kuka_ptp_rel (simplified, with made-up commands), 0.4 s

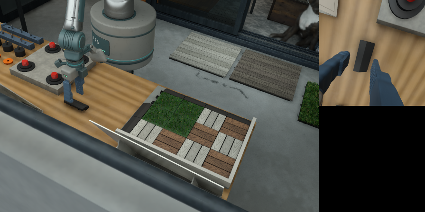R joints -32 43 109 0 28 -75, 470 270 62, -1 -1 -100, -96 -28 1, 53. Torso joints 277. Base. Camera 963 1144 919, -55 -48 -68, -71 70 8

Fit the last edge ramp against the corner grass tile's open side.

PTP_REL {A1 -0.10, A2 3.99, A3 -0.85, A4 -0.06, A5 -3.12, A6 0.17}
